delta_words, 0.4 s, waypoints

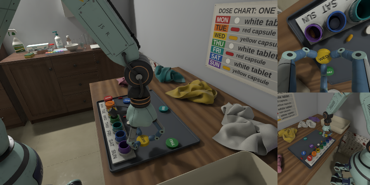R -8 395 385, 1 100 0, 58 0 82, 37, tips 0 -27 132, 23 13 132, -23 13 132. Camera 1220, -3 48 88, 100 6 0

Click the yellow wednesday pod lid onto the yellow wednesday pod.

R left 87 up 21 away 121 ccw 21 tipleft 1 close 15t500503498i494497497m506497497
